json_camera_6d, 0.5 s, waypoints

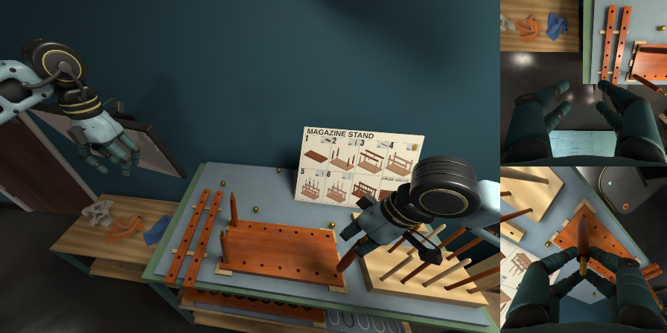R 239 166 429, -14 63 76, -80 38 -46, 11, tips 19 -14 130, 19 13 131, -19 6 128, -19 -4 127. L -317 -3 448, 0 75 66, 99 9 -10, 39, tips 19 27 131, 19 -27 131, -19 -27 131, -19 27 131. Base. Head 7 41. Camera 1419, 0 -75 -66
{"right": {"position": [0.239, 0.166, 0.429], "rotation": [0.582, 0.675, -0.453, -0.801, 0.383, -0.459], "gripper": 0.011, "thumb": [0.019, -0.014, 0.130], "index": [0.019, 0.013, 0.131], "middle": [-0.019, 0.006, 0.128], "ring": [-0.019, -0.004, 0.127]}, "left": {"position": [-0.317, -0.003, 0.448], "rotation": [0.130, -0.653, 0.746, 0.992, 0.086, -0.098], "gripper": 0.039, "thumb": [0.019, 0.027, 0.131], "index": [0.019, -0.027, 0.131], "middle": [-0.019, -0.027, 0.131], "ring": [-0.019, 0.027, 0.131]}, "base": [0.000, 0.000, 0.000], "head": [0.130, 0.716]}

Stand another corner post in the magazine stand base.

{"right": {"position": [0.237, 0.179, 0.434], "rotation": [0.586, 0.672, -0.454, -0.798, 0.379, -0.468], "gripper": 0.000, "thumb": [0.019, 0.007, 0.119], "index": [0.019, -0.020, 0.110], "middle": [-0.019, -0.017, 0.113], "ring": [-0.019, 0.019, 0.112]}, "left": {"position": [-0.317, -0.003, 0.448], "rotation": [0.130, -0.651, 0.748, 0.991, 0.086, -0.098], "gripper": 0.039, "thumb": [0.019, 0.027, 0.131], "index": [0.019, -0.028, 0.131], "middle": [-0.019, -0.028, 0.131], "ring": [-0.019, 0.028, 0.131]}, "base": [0.000, 0.000, 0.000], "head": [0.130, 0.716]}
